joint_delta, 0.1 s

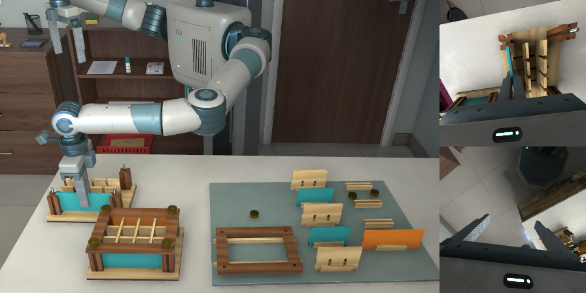R joints 119 54 -88 122 -62 102 -109, 453 -272 310, 0 0 -100, 0 100 0, 128. L joints 84 23 -85 70 -96 91 -4, 733 148 58, 0 0 -100, -79 -62 0, 5. Torso joints 598. Base. Camera 1204 1005 801, -66 -53 -52, -63 77 1

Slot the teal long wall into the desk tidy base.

L493500498498496492499495 B500500500
